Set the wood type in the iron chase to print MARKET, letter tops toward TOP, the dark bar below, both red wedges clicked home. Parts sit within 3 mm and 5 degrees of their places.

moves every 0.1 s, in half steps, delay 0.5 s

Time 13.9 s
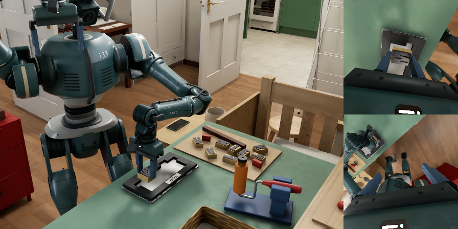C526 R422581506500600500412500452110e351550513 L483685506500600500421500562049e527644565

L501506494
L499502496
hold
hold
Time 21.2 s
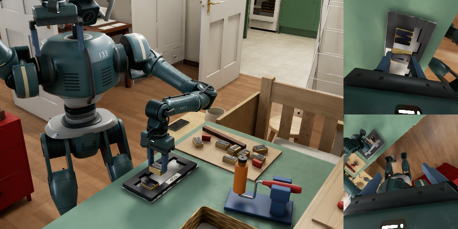C526 R422581506500600500412500452110e351550513 L492685513500600500421500561049e532644574

hold
L501506502
L503514503500502500500
L501524502
L500528500
L500526500
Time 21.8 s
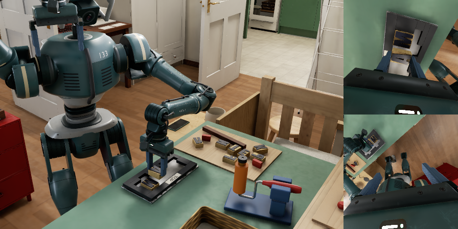C526 R422581506500600500412500452110e351550513 L491688513500600500421500561049e532645574

L502518499
L501510494
L499506493
hold
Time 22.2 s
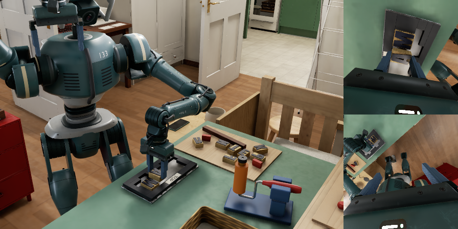C526 R422581506500600500412500452110e351550513 L491691513500600500421500561049e532646575

L500502497
L499502498
hold
L499502498
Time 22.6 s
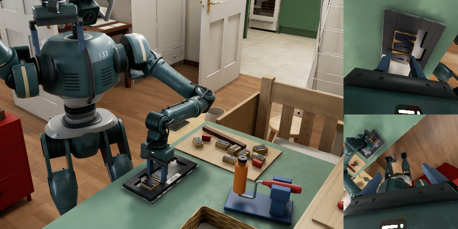C526 R422581506500600500412500452110e351550513 L491695513500600500421500561049e531648575

hold
L499502498500502500510
L499502498500502500508
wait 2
L500496500
L501482502
